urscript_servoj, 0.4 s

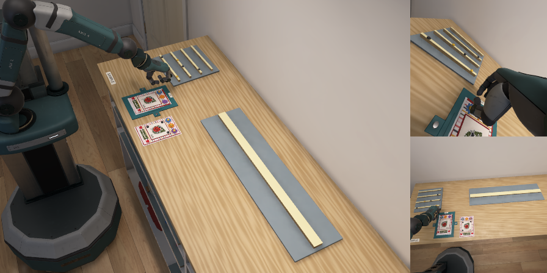R joints -84 19 111 14 0, 101 555 39, 0 0 -100, 10 100 0, 0, tips 18 36 107, 18 58 108, 6 44 73. Torso joints 470. Base. Camera 1304 180 1063, -62 29 -73, 43 90 0
servoj([-1.4701, 0.3278, 1.9292, 0.2389, -0.0056])
rq_move(255)
set_thumb([0.018, 0.036, 0.107])
set_index([0.018, 0.058, 0.108])
set_middle([0.006, 0.044, 0.073])
set_torso([0.470])
set_base([0.000, 0.000, 0.0000])

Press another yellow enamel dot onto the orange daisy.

servoj([-1.5818, 0.4757, 1.6740, 0.3486, -0.0104])
rq_move(245)
set_thumb([0.018, 0.034, 0.106])
set_index([0.018, 0.060, 0.108])
set_middle([0.006, 0.044, 0.074])
set_base([0.000, 0.000, 0.0001])
